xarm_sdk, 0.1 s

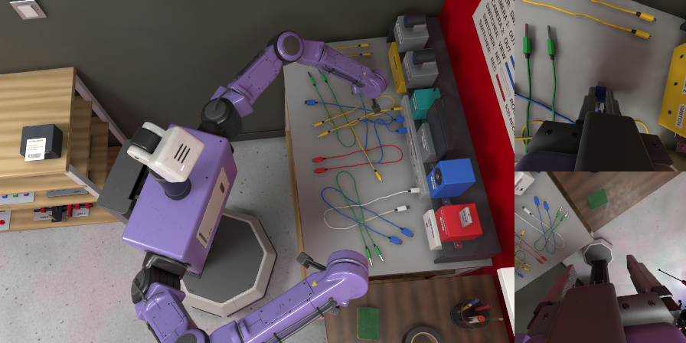R 491 -114 436, 0 0 -100, 0 -100 0, 94. L 410 673 38, -23 44 -87, 88 47 0, 19. Base. Camera 423 -266 1528, -17 32 -93, 95 31 -7
right.set_servo_cartesian([491.0, -113.9, 436.0, -180.0, 0.0, -0.1])
right.set_gripper_position(850)
left.set_servo_cartesian([410.0, 672.6, 37.8, 179.8, -29.6, 118.0])
left.set_gripper_position(170)
base.move(0.0, 0.0, 0.0)

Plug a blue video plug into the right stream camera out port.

right.set_servo_cartesian([490.2, -114.0, 436.3, -180.0, -0.1, -0.1])
left.set_servo_cartesian([403.7, 663.6, 77.5, 180.0, -30.1, 102.9])
left.set_gripper_position(0)
